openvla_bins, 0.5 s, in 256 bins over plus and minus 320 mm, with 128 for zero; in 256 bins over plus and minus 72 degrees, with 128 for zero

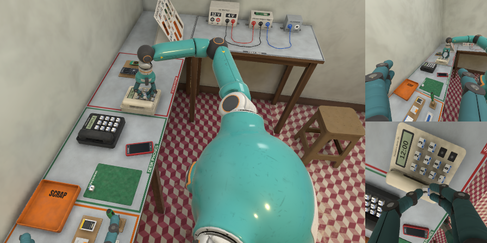R -183 -132 1121, -14 61 78, 96 -11 27, 12, tips 0 -15 145, 12 15 146, -12 14 147. L -201 206 422, -31 -61 72, 95 -13 30, 126, tips 0 75 145, 12 -74 147, -12 -74 147. Base. Camera 879, 0 -64 -77

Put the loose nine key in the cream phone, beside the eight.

133 110 156 122 150 160 0 128 128 128 128 128 128 128 128 128 128 128 128 128 128 128 255 128 128 128 128 128 128 128 128 128 128 128 128
